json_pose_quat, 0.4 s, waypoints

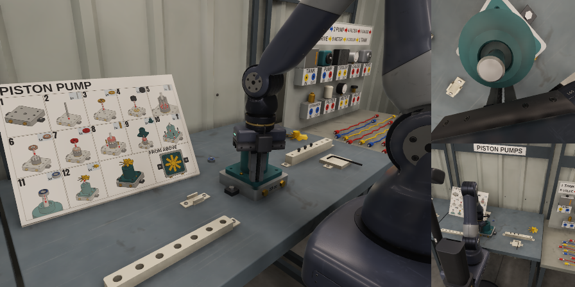R 360 53 55, 0 1 -100, -53 -85 0, 8. Base. Camera -19 519 352, 70 -62 -34, -66 -75 1
{"arm": {"position": [0.360, 0.053, 0.055], "rotation": [0.002, -0.961, 0.277, 0.001], "gripper": 0.008}, "base": [0.000, 0.000, 0.000]}

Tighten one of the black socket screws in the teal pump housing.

{"arm": {"position": [0.363, 0.054, 0.054], "rotation": [0.002, -0.765, 0.644, -0.001], "gripper": 0.000}}
